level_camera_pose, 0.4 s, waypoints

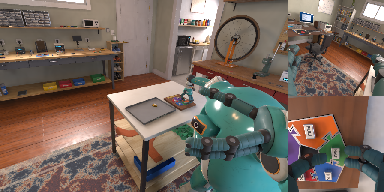R 417 659 1200, -1 100 0, 54 1 -84, 27, tips 0 -23 129, 12 21 130, -12 21 130. L 116 153 233, -90 7 42, 40 -24 89, 126, tips 0 75 145, 12 -74 147, -12 -74 147. Base. Camera 693, 2 45 89, 100 -5 0
R604665550499600500554501416027t500500500i500500500m500500500 L529538308410507542540476589126t500500500i500500500m500500500 B500500500

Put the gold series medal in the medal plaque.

R589656551493597522566521427027t500499500
